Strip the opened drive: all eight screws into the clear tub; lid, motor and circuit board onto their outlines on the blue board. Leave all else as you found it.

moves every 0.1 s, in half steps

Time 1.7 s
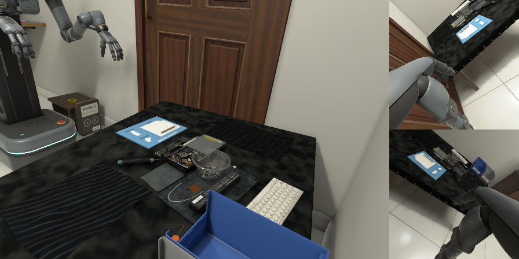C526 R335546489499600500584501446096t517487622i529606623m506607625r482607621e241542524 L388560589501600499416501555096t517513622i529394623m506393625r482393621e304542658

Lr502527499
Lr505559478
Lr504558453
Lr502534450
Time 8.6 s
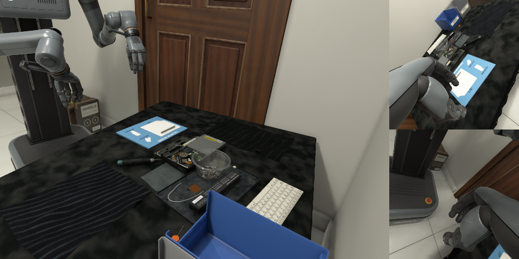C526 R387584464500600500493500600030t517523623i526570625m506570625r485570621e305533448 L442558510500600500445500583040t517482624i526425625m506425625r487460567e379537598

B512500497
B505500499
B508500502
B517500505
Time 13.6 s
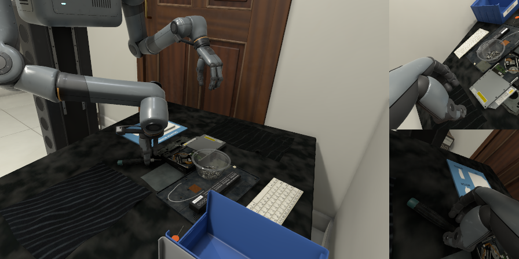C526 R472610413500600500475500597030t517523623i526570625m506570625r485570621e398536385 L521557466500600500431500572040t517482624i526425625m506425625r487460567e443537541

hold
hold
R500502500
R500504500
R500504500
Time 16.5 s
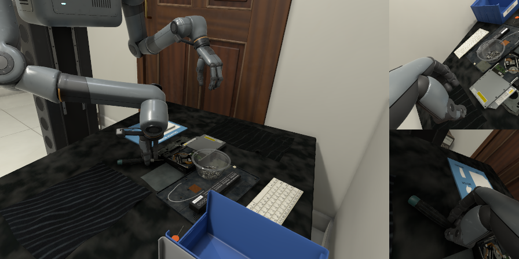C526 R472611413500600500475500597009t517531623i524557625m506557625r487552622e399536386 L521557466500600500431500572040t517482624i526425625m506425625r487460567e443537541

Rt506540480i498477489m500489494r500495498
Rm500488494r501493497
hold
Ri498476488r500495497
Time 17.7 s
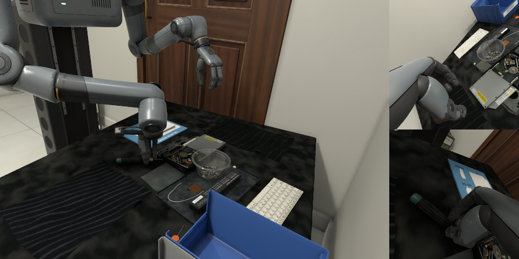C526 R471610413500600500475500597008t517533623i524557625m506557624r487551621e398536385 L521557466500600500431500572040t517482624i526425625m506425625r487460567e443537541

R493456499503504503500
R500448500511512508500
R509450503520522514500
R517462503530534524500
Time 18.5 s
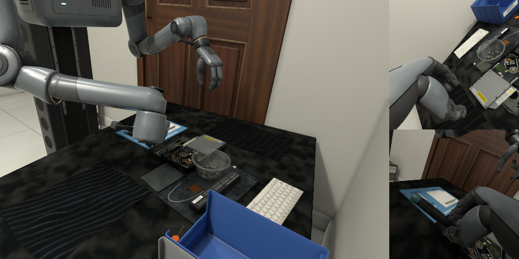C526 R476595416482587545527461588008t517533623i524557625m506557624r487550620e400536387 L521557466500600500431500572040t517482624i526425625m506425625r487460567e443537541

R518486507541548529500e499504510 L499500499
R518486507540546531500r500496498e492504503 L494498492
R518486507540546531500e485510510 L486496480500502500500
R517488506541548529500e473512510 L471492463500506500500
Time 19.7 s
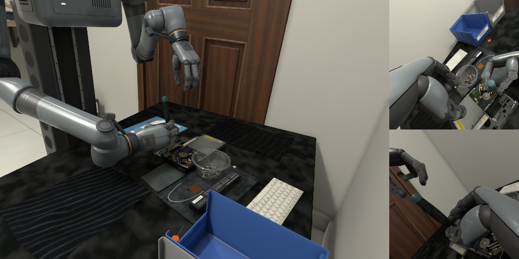C526 R488583424533511594593480469008t517533623i524557625m506557624r487550620e376544402 L498551435501600500441500581040t517482624i526425625m506425625r487460567e448542528

R511486514536542527500e444502540 L458490445499508501500
R509490511527532521500e459498516 L470492459500506500500
R504494507518522513500t507538480m500487493r500497499e473498507 L481494473500504500500
R503496506509510506500e489500506 L490498487
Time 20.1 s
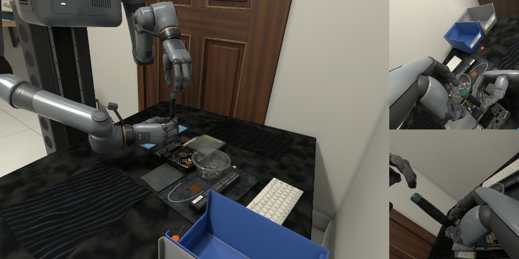C526 R491580426552500586586499448008t517533623i524558625m506557624r487550620e367544407 L492549428501600500444500583040t517482624i526425625m506425625r487460567e450544522

hold
R500500500500500500500
R500500500
hold
L503504494503500503500
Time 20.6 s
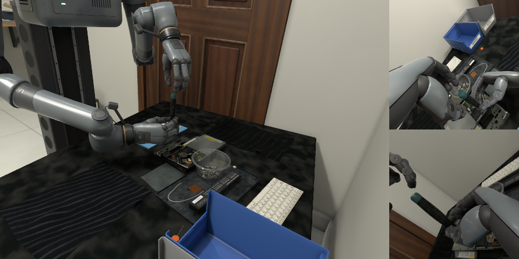C526 R491581426552500585585500448008t517533623i524558625m506557624r487550620e366544408 L492549427500600500444500583040t517482624i526425625m506425625r487460567e450544521

L504512490507500504500
L507526487509500506500
L506540489509500506500
L503550494506500503500
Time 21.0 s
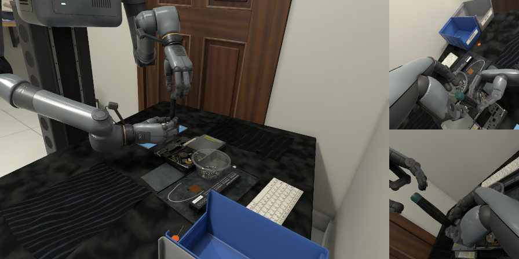C526 R491581426552500585585500448008t517533623i524558625m506557624r487550620e366544408 L493555425497600506445493583040t517482624i526425625m506425625r487460567e452544518

L499558501
L497556506
L499546504500500500500
L499528501
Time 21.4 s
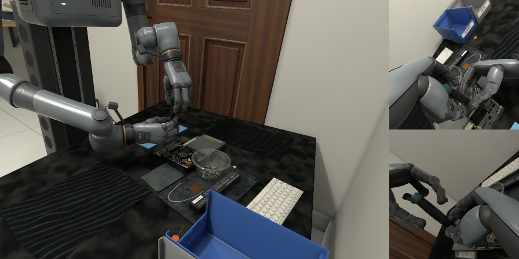C526 R491580426552500585585500448008t517533623i524558625m506557624r487550620e366544408 L492566425496600507445492583040t517482624i526425625m506425625r487460567e450544522

L499516501
hold
L500502500
L500500500
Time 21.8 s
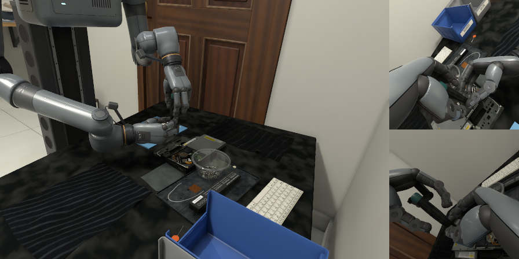C526 R491580426552500585585500448008t517533623i524558625m506557624r487550620e366544408 L492568426496600507445492583040t517482624i526425625m506425625r487460567e449544522

hold
Lt500497500i500503500m500503500
Lt500495500i499506500m500505500
Lm500505500
Lt500496500i499506500m500505500
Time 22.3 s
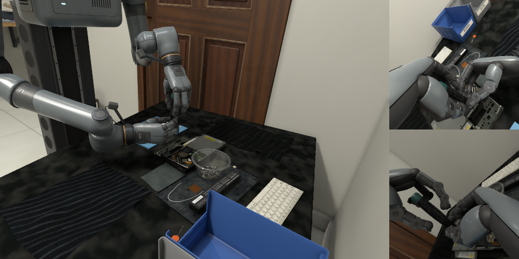C526 R491580426552500585585500448008t517533623i524558625m506557624r487550620e366544408 L492568426496600507445492583031t517478624i526431625m506430625r487460567e449544522

Lt500496500i499506500m500505500
Lt500496500i499506500m500505500
Lt500495500i499506500m500505500
Lt500495500i499506500m500505500
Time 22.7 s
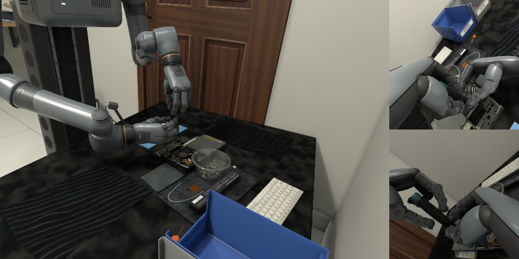C526 R491580426552500585585500448008t517533623i524558625m506557624r487550620e366544408 L492568426496600507445492583019t517473624i525438625m506436625r487460567e449544522

Lt500495500i499506500m500505500
Lt500495500m500505500
Lt499500500i500501499m500505500
Lm500505500
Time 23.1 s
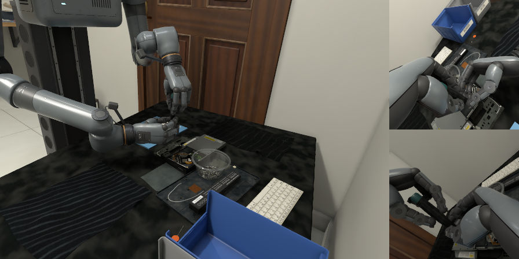C526 R491581426552500585585500448008t517533623i524558625m506557624r487550620e366544408 L492568426496600507445492583013t517471624i525440625m506442625r487460567e449544522

Lt500500499m500505500
Lt501490497i500506498m500503498
Lt502477493i499512496m500508495r500500498
Lt504468488i499517494m500512492r500500497
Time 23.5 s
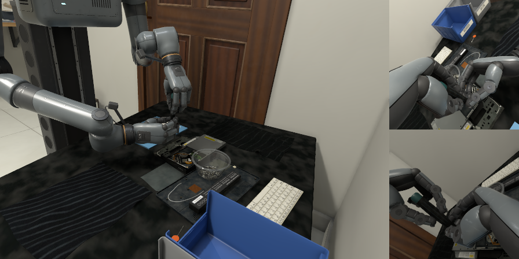C526 R491580426552500585585500448008t517533623i524558625m506557624r487550620e366544408 L492568426496600507445492583009t517468623i525441625m506444624r487460566e449544522

Lr500500497
Lt504471488i499517493m500513493r500500497
Li499518493r500500497
Lt504470487r500500497
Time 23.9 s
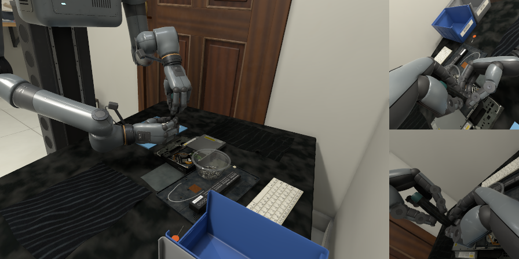C526 R491580426552500585585500448007t518533623i524558625m506557624r487550620e366544408 L492568426496600507445492583008t517467623i525441625m506444624r487460562e449544522

Lt504469486i498519492m500514492r500500497
Lr500500497
Ri498475488r500498500 Lt505468486i498520492m500515492
Lt505467485i498520491m500515491r500499498
Lt505467484i498521491
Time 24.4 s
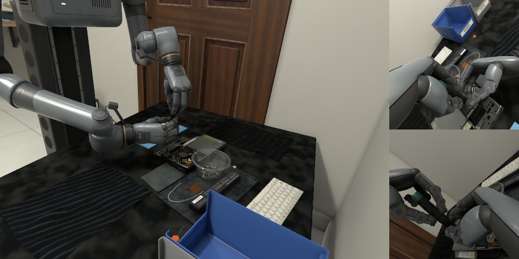C526 R491580426552500585585500448008t518533623i524558625m506557624r487550621e366544408 L492568426496600507445492583008t516467623i525441625m506444624r487459558e449544522

Rt506537481m500486493r500501500 Lt505466484m500516491r500499499
Lt505465483r500499499
Li498522490m500517490r500498499
Rr500497499 Lt506464482
Lt504472488i499517493m500513493
Lt501490497i500506498m500505498r500501500
Rr500499500 Lt500501500i500499500m500499500
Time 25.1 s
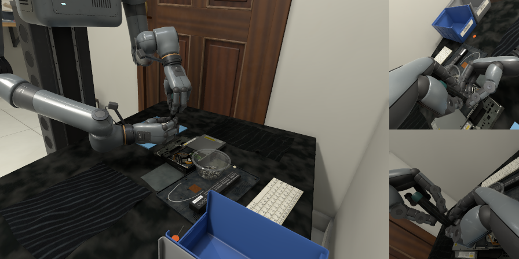C526 R491580426552500585585500448007t518533623i524558625m506557625r487550621e366544408 L492568426496600507445492583008t516467623i525440625m506444624r486457556e449544522

Lt500501500i500499500
Lt500501500i500498500m500498500
Rr500501500 Lt500501500i500498500m500498500
Lt500504500i500495500m500493500r500501502
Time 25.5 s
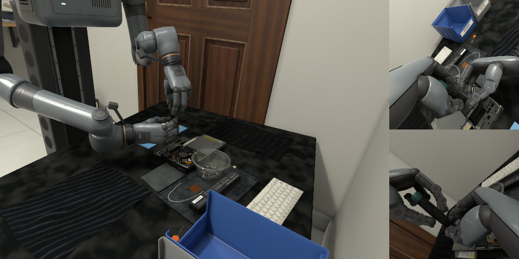C526 R491580426552500585585500448007t518533623i524558625m506557625r487551621e366544408 L492568426496600507445492583014t517470623i525437625m506441625r487458556e449544522

Lt500504500m500492500r500501505
Rm500486492r500497499 Li500498500m500494500r500501505
Lt500499500m500498500r500501506
Lr500500505
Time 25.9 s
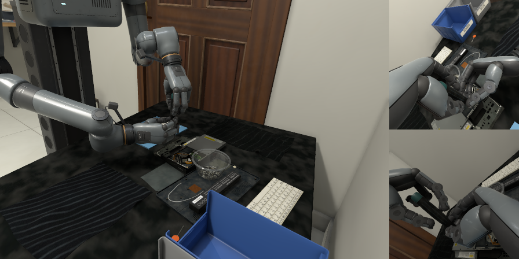C526 R491580426552500585585500448007t518533623i524558625m506557625r487550621e366544408 L492568426496600507445492583022t517472623i525434625m506434624r487460563e449544522

L499500499r500500504
Rt505537481r500499500 L496500499
L496500499
Lr500500501
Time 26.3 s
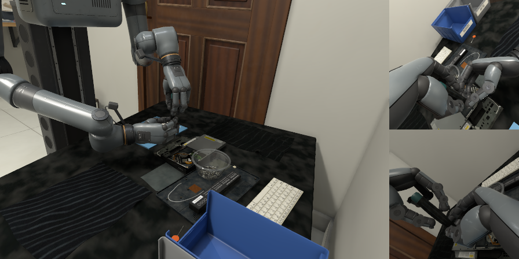C526 R491580426552500585585500448007t517533623i524558625m506557625r487550621e366544408 L492568425496600507445492583020t517471623i525434625m506435624r487460566e449544522

Rr500500499
hold
Rr500498499 Lt500498500i500505499m500503500
Lt500495500i499507499m500505500
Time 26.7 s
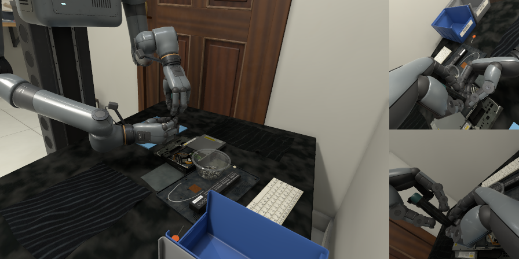C526 R491580426552500585585500448007t517533623i524558625m506557625r487551621e366544408 L492568425496600507445492583017t517470624i525437625m506436625r487460567e449544522

Lm500505500
Lt500501500i500505500m500505500
Lt500501500i500499500m500505500
Lt501491498i500503499m500503499
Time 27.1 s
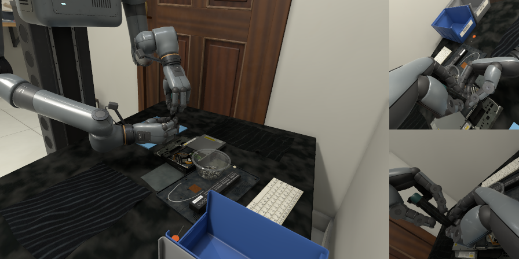C526 R491581426552500586586500448007t517533623i524558625m506557625r487550621e366544408 L492568425496600507445492583013t516471624i525440625m506441625r487460567e449544522

Lt503474491i499510496m500508495r500500498
Lt504468487i499514495m500512493r500500497
hold
Li499515494m500514493r500500497
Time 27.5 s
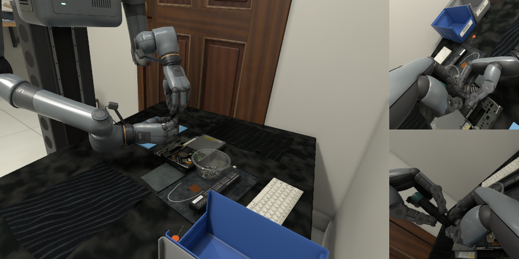C526 R491580426552500585585500448007t517533623i524558625m506557625r487550621e366544408 L492568425496600507445492583009t516466623i525441624m506441624r487460564e449544522

Lt504471487r500500497
Lt504470487i499516494r500500497
Lt504469486i499516493m500515492r500500497
Li499517493
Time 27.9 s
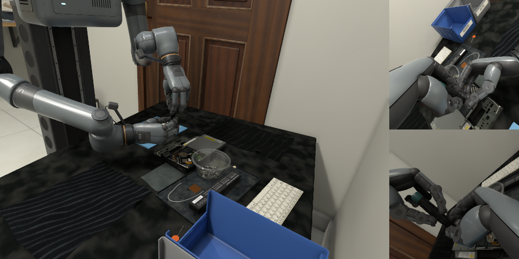C526 R491580426552500585585500448007t517533623i524558625m506557625r487550621e366544408 L492568425496600507445492583009t516466623i525441624m506441624r487460560e449544522

Lt505468485m500516492r500499497
Lt505467485
Lt505466484i499517493
Rt504528488i498480491m500489494 Lt506465483i499518492m500517491r500499499
Rt501510497i499493498m500496498r500499500
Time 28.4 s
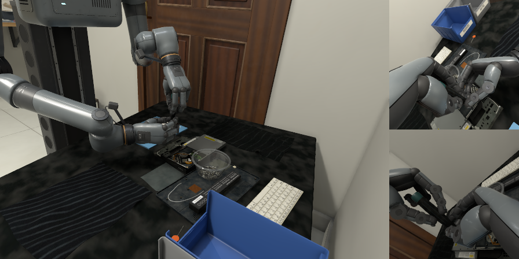C526 R491580426552500585585500448007t517533623i524558625m506557625r487550621e366544408 L492568425496600507445492583008t516466623i525441624m506441624r487459558e449544522

Rt500499500i500501500m500501500r500501500 Lt506464482i498519492r500499499
Rt500499500i500501500m500501500r500502500 Lm500518490
Rt500499500i500501500m500502500r500503500 Lt506463481i498520491
Rt500498500i500502500m500502500r500503500 Lm500519490
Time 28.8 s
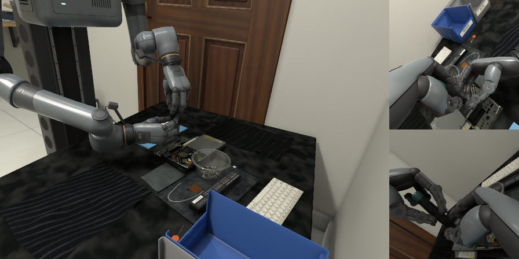C526 R491580426552500586586500448012t517531623i525560626m506559625r487552621e366544408 L492568425496600507445492583008t516466623i525441624m506441624r486457556e449544522

Rt500495499i501506499m500507499r499507500
Rt499490500i501512498m500511499r498517500
Ri501511500m500511500
Rt500495501i501506500r499512500
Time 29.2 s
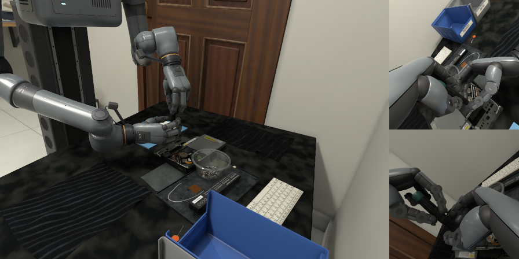C526 R491580426552500585585500448031t517523623i526571624m506569624r486566621e366544408 L492568425496600507445492583008t516466623i525441624m506441624r486457556e449544522

hold
Rr500503500
hold
hold
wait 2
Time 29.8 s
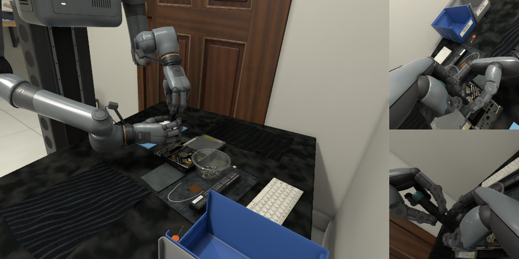C526 R491580426552500585585500448035t517521624i526572624m506572625r485572621e366544408 L492568425496600507445492583008t516466623i525441624m506441624r486457556e449544522

R493500487
R483500472
R468500449
R458500431
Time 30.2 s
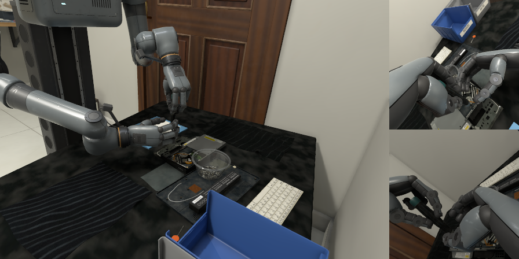C526 R487580420552500585585500448035t517521624i526572624m506572625r485572621e364544406 L492568425496600507445492583008t516466623i525441624m506441624r486457556e449544522

R453500423 L503502506
R454500424e474488472 L507506513499500499500
R466500441e483490475 L513512524496500499500
R480500463 L517518534496500499500
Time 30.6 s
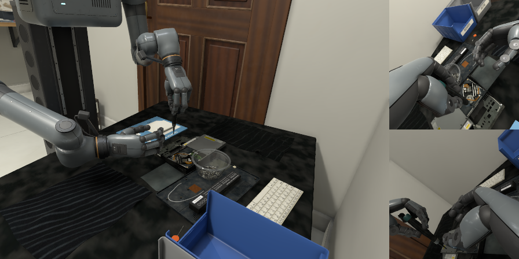C526 R478580404552500585585500448035t517521624i526572624m506572625r485572621e358541400 L493570428497600506445493583008t516466623i525441624m506441624r486457556e448543525

R490500485 L520522539494500497500
L522522541494500497500
L520522539496500496500
R500500500 L520520537496500496500
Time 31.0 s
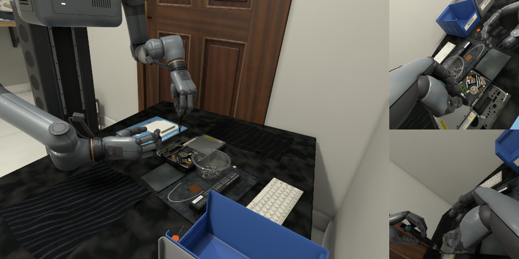C526 R477580402552500586586500448035t517521624i526572624m506572625r485572621e358541400 L498575436499600502445498583008t516466623i525441624m506441624r486457556e445540534

L516516527
L509508517499500499500
L503504508
hold
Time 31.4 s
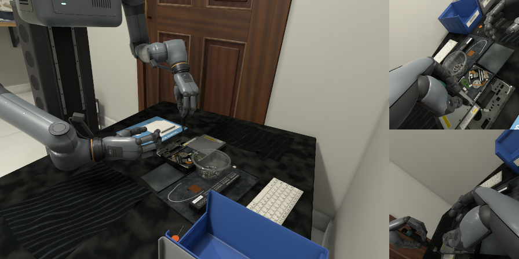C526 R477581402552500586586500448035t517521624i526572624m506572625r485572621e358541400 L500577440500600500445500583008t516466623i525441624m506441624r486457556e444538538

hold
Rt500499500i500502501m500499500
Rt500492501i501510502m500491495r500495498
Rt500480502i502521502m500476477r501482487
Rt500472499i503525499m500476463r502471468 Lt507463481i498521490m500519489
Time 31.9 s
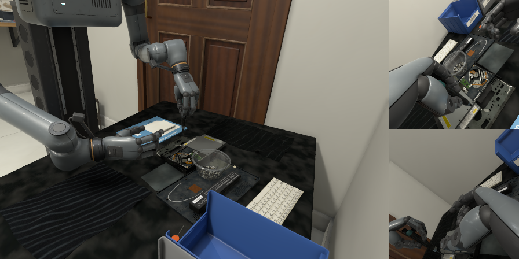C526 R477581402552500586586500448047t517507626i527588627m506554609r486559612e358541400 L500577440500600500445500583008t516466623i525441624m506441624r486457556e444538538

Rt500475497i502522497m500485463r501474455
Rm500495478r500488463
Rm500497490r500498480
Rm500499494r500500493
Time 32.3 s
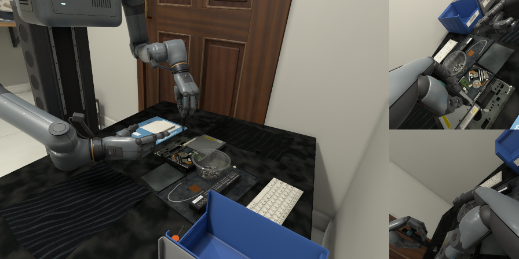C526 R477581402552500586586500448070t517488622i529605624m506543579r487540569e358541400 L500577440500600500445500583008t516466623i525441624m506441624r486457556e444538538

Rm500500495r500500497
R504500499499502501500t500504501i499495501
R511500494496506504500t500510501i499489501
R525500488490512510500t500510501i499489501
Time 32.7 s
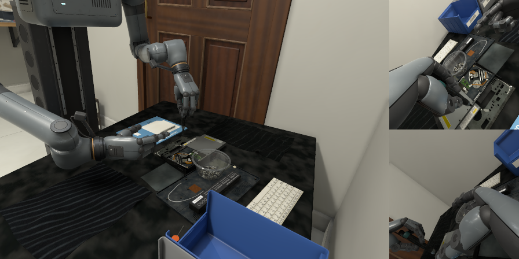C526 R479581401555503584584501445059t517495623i528597625m506544575r487540567e357541400 L500577440500600500445500583008t516466623i525441624m506441624r486457556e444538538

R539500483483518517500t500511500i499488500
R547498481479520519500t500513500i499488500
R549496481479522519500t500513500i499489500
R551492488482520516500t500514500i499489500
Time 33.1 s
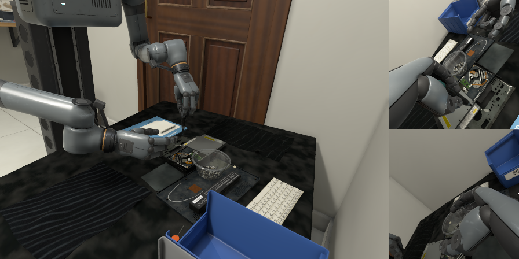C526 R488581398563521575576503435040t517508623i527584625m506544575r487540567e358538390 L500577440500600500445500583008t516466623i525441624m506441624r486457556e444538538

R539492488486516511500t500513500i499488500e565410331
R525502477486516511500t500510500i499488500e578408364
R525506477486518514500t500507500i499488500e574430413
R532504484485518516500t500507500i500494500e576446443
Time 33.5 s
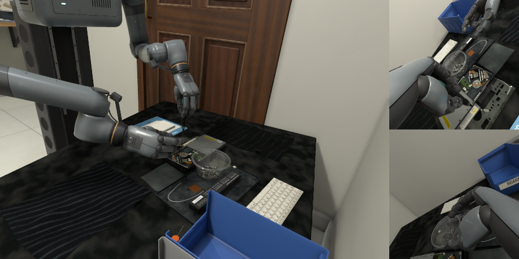C526 R496581394569534563567502426020t517521623i526569625m506544575r487540567e373521361 L500577440500600501445500583008t516466623i525441624m506441624r486457556e444538538

R542500483482520519500t500508500i500495500
R539500483483516517500t500500499i500496499m500500499r500500499
R528502491487512513500t500499500i500498500m500499500r500501500
R516500496t500503500i500499500m500500501r500500501
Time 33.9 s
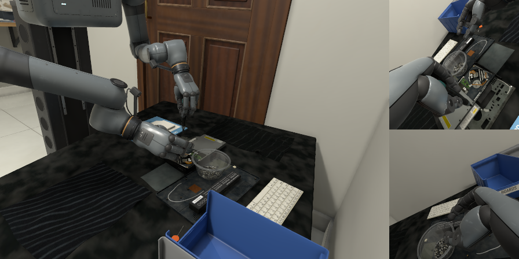C526 R503582390572549550557500418013t517524623i525564625m506544574r487540566e387513355 L500577440500600501445500583008t516466623i525441624m506441624r486457556e444539538

Rt500503500i500498499m500500499r500500499
Rt500500501i500499500m500501500r500499500
Rt500499500
Rt500502500i500499500m500500499r500500499
Ri500501500m500499500r500501500
hold
R500500503m500500501r500500501
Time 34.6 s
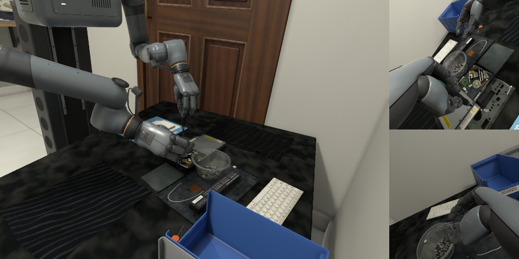C526 R504582390572549549556500417009t517528623i525563625m506544574r487541566e388513355 L500577440500600500445500583008t516466623i525441624m506441624r486457556e444539538

hold
R500500500499500501500
hold
R500498500
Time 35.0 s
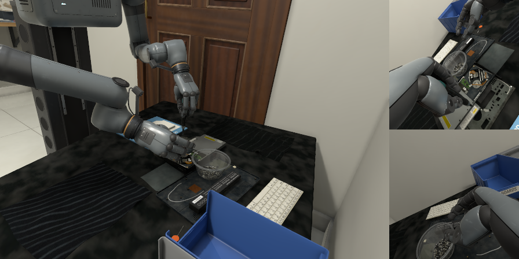C526 R504582390572550549556500417009t517529623i525564625m506544575r487540567e388513355 L500577440500600500445500583008t516466623i525441624m506441624r486457556e444539538

L501500501497504500500
L501504504494520503500
L503506506494544503500
L504504504497576503500
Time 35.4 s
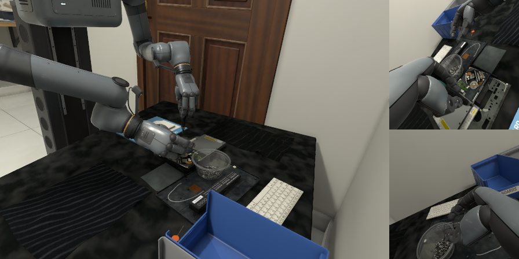C526 R504582390572550549556500417009t517529623i525564625m506544575r487540567e388513355 L500578441499600498460501591008t516466623i525441624m506441624r486457556e450536543

L506504503499600501500
L504502499499610501500e646436503
L501504496500612503500
L500504497500614503500e606466441
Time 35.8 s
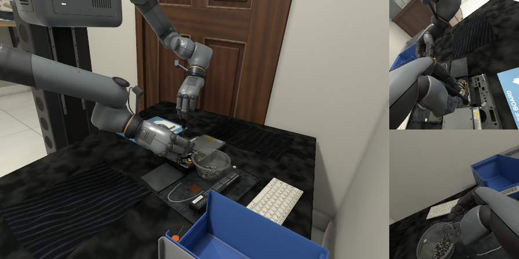C526 R504582390572550549556500417009t517529623i525564625m506544575r487540567e388513355 L500580441498600500536501593008t516466623i525441624m506441624r486457556e479523544

L501506499499604504500
L501506499499574504500
L500506500499542501500
L499504501500520500500
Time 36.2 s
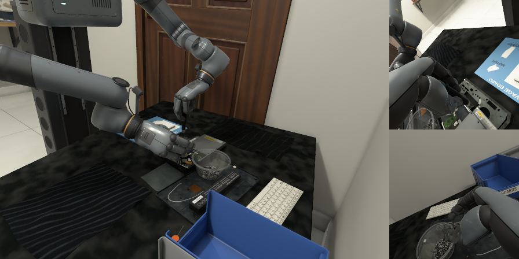C526 R504582390572550549556500417009t517529623i525564625m506544575r487540567e388512355 L501582441497600501581502559008t516466623i525441624m506441624r486457556e491521533

hold
R501500501
R500500500
L500500500500504500500
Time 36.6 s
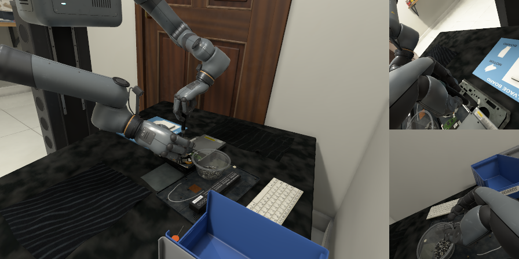C526 R504582390572550549556500417009t517529623i525564625m506544575r487540567e388513355 L500582441497600501582502557008t516466623i525441624m506441624r486457556e491521532

L496500501499520496500
R500500500 L494500503499544493500
L496498504499576493500
L499498504500600494500
